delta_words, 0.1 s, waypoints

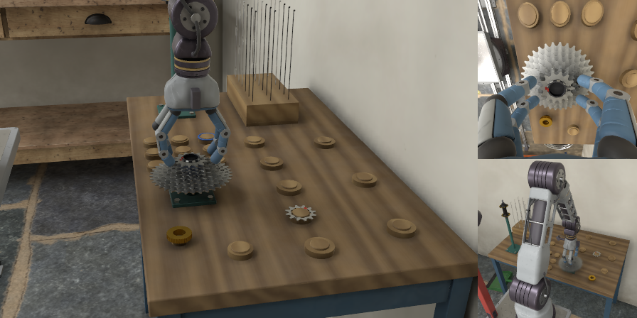R -79 431 946, -3 100 1, 98 2 21, 63, tips 19 -40 146, 18 40 146, -18 39 146, -18 -39 146. Base. Camera 519, 1 42 91, 100 -1 0

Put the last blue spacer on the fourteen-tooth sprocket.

R up 10 away 20 tipaway 0 close 15t500509500i500491500m500491500r500509500 B500500500
